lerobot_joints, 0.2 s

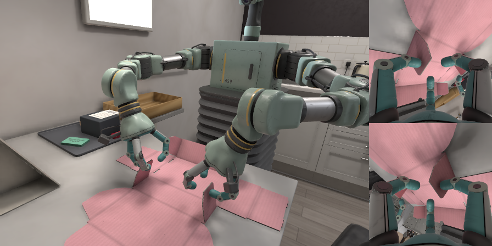R joints 85 15 -89 59 -96 83 -19, 611 1 63, -5 45 -89, -82 -53 -22, 45, tips 0 -31 133, 26 14 134, -26 15 133. L joints 81 37 -83 77 -102 84 -13, 595 158 64, 4 -45 -89, 91 -36 22, 44, tips 0 31 133, 24 -15 134, -27 -15 133. Torso joints 326. Base. Camera 978 379 381, -76 -56 -34, -61 79 5
{"right_j1.pos": 84.5, "right_j2.pos": 14.6, "right_j3.pos": -89.4, "right_j4.pos": 59.3, "right_j5.pos": -96.2, "right_j6.pos": 83.3, "right_j7.pos": -19.4, "right_grip.pos": 31, "right_thumb_x.pos": 0.0, "right_thumb_y.pos": -31.1, "right_thumb_z.pos": 132.6, "right_index_x.pos": 25.6, "right_index_y.pos": 14.4, "right_index_z.pos": 133.9, "right_middle_x.pos": -26.4, "right_middle_y.pos": 15.1, "right_middle_z.pos": 132.7, "left_j1.pos": 80.7, "left_j2.pos": 37.3, "left_j3.pos": -82.8, "left_j4.pos": 76.7, "left_j5.pos": -102.2, "left_j6.pos": 84.5, "left_j7.pos": -13.2, "left_grip.pos": 31, "left_thumb_x.pos": 0.0, "left_thumb_y.pos": 31.1, "left_thumb_z.pos": 132.7, "left_index_x.pos": 24.4, "left_index_y.pos": -14.7, "left_index_z.pos": 133.6, "left_middle_x.pos": -26.7, "left_middle_y.pos": -15.4, "left_middle_z.pos": 132.6, "t1.pos": 325.8, "forward.pos": 0.0, "left.pos": 0.0, "turn_left.pos": 0.0}

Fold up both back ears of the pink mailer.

{"right_j1.pos": 81.7, "right_j2.pos": 12.0, "right_j3.pos": -87.8, "right_j4.pos": 57.9, "right_j5.pos": -95.7, "right_j6.pos": 79.8, "right_j7.pos": -18.2, "right_grip.pos": 35, "right_thumb_x.pos": 0.0, "right_thumb_y.pos": -30.3, "right_thumb_z.pos": 132.6, "right_index_x.pos": 31.6, "right_index_y.pos": 18.4, "right_index_z.pos": 135.9, "right_middle_x.pos": -26.5, "right_middle_y.pos": 15.2, "right_middle_z.pos": 132.6, "left_j1.pos": 77.5, "left_j2.pos": 34.6, "left_j3.pos": -81.1, "left_j4.pos": 76.0, "left_j5.pos": -101.6, "left_j6.pos": 80.4, "left_j7.pos": -11.1, "left_grip.pos": 35, "left_thumb_x.pos": 0.0, "left_thumb_y.pos": 30.5, "left_thumb_z.pos": 132.8, "left_index_x.pos": 31.4, "left_index_y.pos": -18.7, "left_index_z.pos": 135.6, "left_middle_x.pos": -26.9, "left_middle_y.pos": -15.0, "left_middle_z.pos": 132.5, "t1.pos": 325.8, "forward.pos": 0.2, "left.pos": 0.0, "turn_left.pos": 0.0}
